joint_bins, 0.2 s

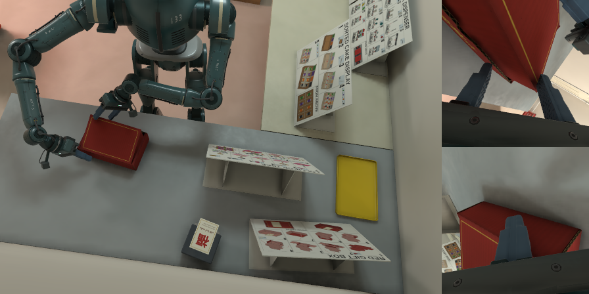R joints 69 57 -87 72 -50 59 5, 533 -282 65, 14 69 -71, -12 -70 -70, 0. L joints 62 -2 -87 99 -147 63 133, 368 -231 111, 35 -62 -70, 34 -61 71, 60. Torso joints 453. Base. Camera 932 160 1313, -35 7 -93, -1 100 8

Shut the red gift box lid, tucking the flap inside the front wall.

128 128 128 128 128 128 128 1 121 129 124 122 123 121 126 129 128 128 128 128
